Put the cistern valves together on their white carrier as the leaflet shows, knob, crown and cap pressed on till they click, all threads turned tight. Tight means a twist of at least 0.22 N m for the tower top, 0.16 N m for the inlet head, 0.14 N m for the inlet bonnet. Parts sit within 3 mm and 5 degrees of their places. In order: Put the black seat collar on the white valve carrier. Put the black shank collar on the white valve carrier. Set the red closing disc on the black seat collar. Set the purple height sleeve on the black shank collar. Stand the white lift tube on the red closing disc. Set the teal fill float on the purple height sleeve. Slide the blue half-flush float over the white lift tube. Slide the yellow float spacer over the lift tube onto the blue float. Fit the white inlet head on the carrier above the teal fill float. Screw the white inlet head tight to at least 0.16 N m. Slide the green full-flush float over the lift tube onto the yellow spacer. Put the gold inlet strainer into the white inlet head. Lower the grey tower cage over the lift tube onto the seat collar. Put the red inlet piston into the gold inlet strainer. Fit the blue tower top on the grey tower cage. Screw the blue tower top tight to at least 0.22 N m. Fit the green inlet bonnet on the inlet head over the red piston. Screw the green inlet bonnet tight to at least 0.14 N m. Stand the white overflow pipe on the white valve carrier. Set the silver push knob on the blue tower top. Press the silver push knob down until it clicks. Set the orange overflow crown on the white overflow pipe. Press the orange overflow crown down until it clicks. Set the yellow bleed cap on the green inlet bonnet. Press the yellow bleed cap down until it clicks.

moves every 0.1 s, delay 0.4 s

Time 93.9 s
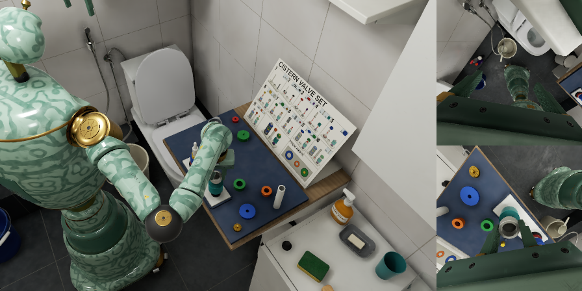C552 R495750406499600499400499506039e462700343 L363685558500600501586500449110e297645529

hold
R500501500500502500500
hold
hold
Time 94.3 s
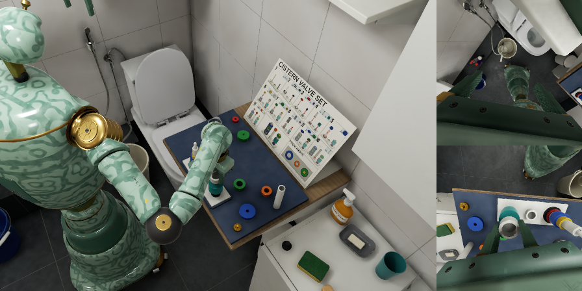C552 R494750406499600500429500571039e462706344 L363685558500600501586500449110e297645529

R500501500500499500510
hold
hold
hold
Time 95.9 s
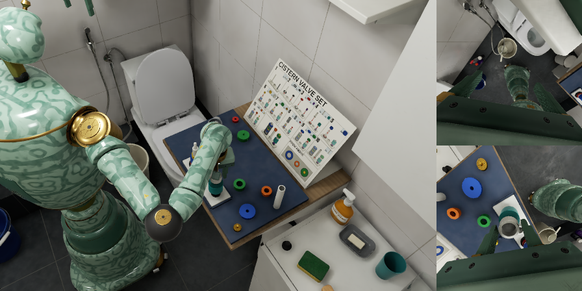C552 R494749406500600499403500477049e462699343 L363685558500600501586500449110e297645529

R500500499500448500500e500491498
R500499500500447500500
R500499500500446500500
R499500500500447500500e500492499
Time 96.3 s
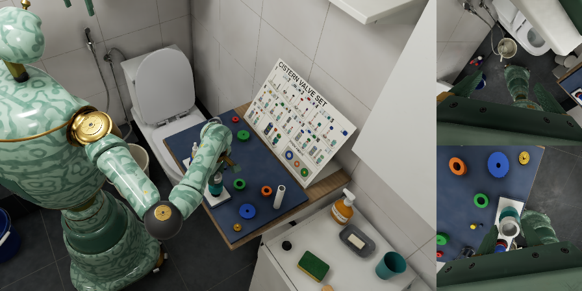C552 R495749406500600499454499411049e463694342 L363685558500600501586500449110e297645529

R499500499500448500500
R500500500501447500500
R500500500500447500500e501492501
R500499500500447500500
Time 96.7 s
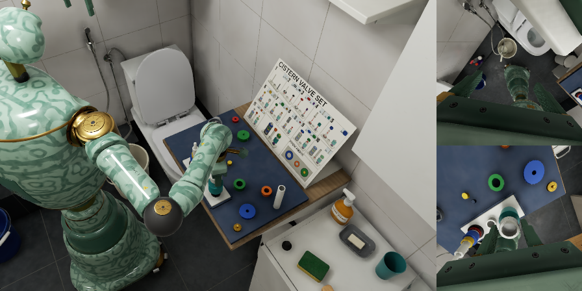C552 R495749406500600499529499404049e463689342 L363685558500600501586500449110e297645529

R500499500500447500500
R500500500500447500500e500493500
R500500499500447500500
R500500499500447501500
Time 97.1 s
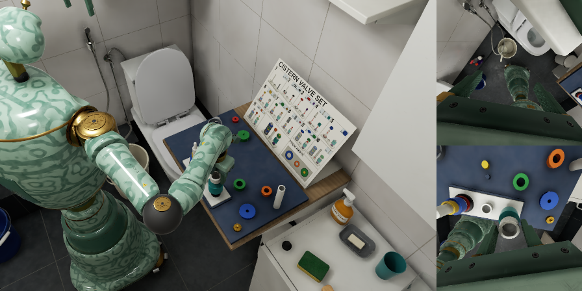C552 R495749406501600500587499451049e463686342 L363685558500600501586500449110e297645529

R500499500500451500500e501493501
R499499500500469500500
R499499500500488500500
R500500500
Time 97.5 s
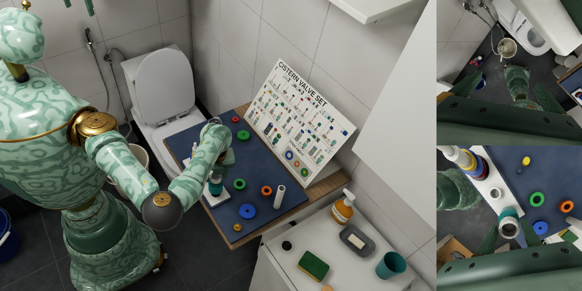C552 R495749406501600500599499517049e464682342 L363685558500600501586500449110e297645529

R500500500500500500486
hold
hold
hold
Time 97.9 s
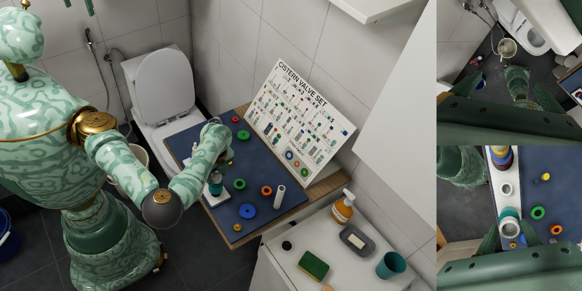C552 R495749406500600500580500560049e464680343 L363685558500600501586500449110e297645529

R500500500500504500494
R500500500500522500500
R500500500500541500500e499507498
R500501500500552500500
